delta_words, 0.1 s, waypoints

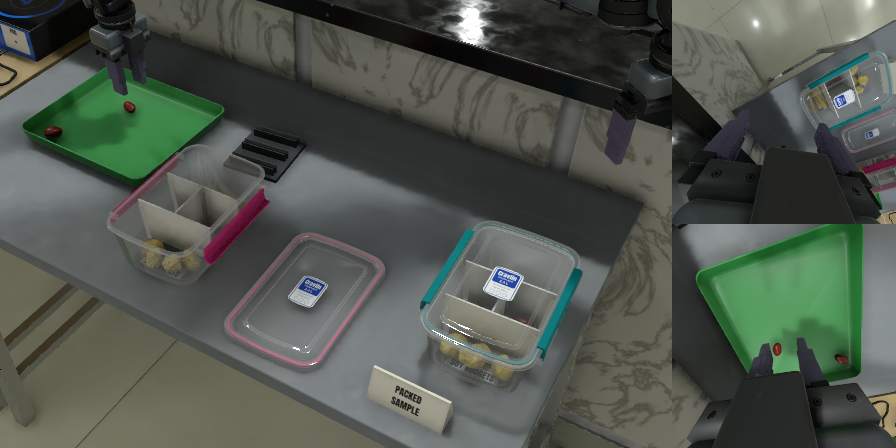R -375 870 1307, 1 100 0, -60 1 -80, 36. L 417 678 879, 0 100 0, -94 0 -34, 94. Base. Camera 1778, 0 69 73, 100 -1 0

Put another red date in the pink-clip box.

R left 24 down 34 away 48 cw 15 L right 1 B500500500
